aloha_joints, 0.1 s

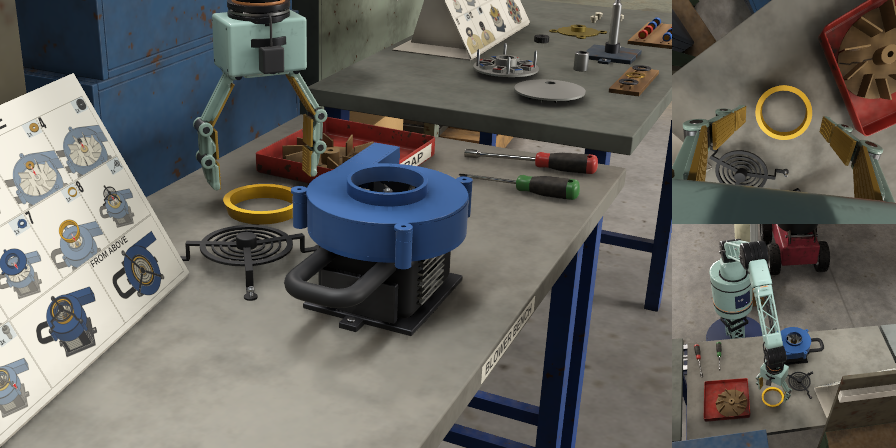R joints 21 53 80 0 47 47, 890 -323 63, 0 1 -100, -93 -37 0, 142. Torso joints 104. Base. Camera 817 1107 603, -3 -92 -40, -100 3 0
[0.362, 0.921, 1.402, 0.009, 0.819, 0.820, 0.80, 0.104, 0.000, 0.000, 0.000]

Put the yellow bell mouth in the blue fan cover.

[0.362, 0.945, 1.408, 0.008, 0.789, 0.819, 0.80, 0.104, 0.000, 0.000, 0.000]
